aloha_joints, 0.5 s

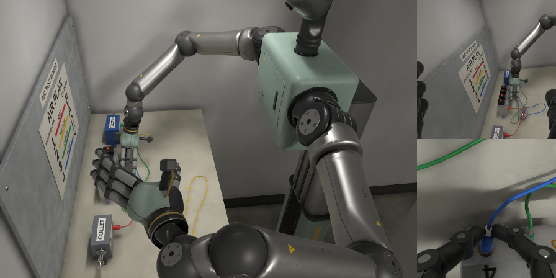R joints 74 43 -107 77 -46 -7 27, 609 -278 927, 22 12 -97, -12 99 10, 6, tips 0 -12 144, 23 96 135, 0 12 146, -23 91 139. L joints 28 79 2 93 -59 62 130, 509 359 1485, 28 -96 -10, -91 -23 -34, 126, tips 0 76 145, 23 -74 147, 0 -74 147, -23 -74 147. Torso joints 937. Base. Camera 472 839 1939, -15 -76 -63, -99 15 5
[0.482, 1.383, 0.032, 1.624, -1.034, 1.090, 2.275, 1.00, 0.000, 0.076, 0.145, 0.023, -0.074, 0.147, 0.000, -0.074, 0.147, -0.023, -0.074, 0.147, 1.294, 0.749, -1.864, 1.352, -0.799, -0.120, 0.468, 0.05, 0.000, -0.012, 0.144, 0.023, 0.096, 0.135, 0.000, 0.012, 0.146, -0.023, 0.091, 0.139, 0.937, 0.000, 0.000, 0.000]

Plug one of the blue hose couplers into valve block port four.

[0.500, 1.386, 0.006, 1.620, -1.024, 1.092, 2.277, 1.00, 0.000, 0.076, 0.145, 0.023, -0.074, 0.147, 0.000, -0.074, 0.147, -0.023, -0.074, 0.147, 1.298, 0.721, -1.858, 1.300, -0.800, -0.099, 0.456, 0.00, 0.000, 0.011, 0.130, 0.023, 0.084, 0.143, 0.000, -0.028, 0.119, -0.023, 0.089, 0.140, 0.937, 0.000, 0.000, 0.000]
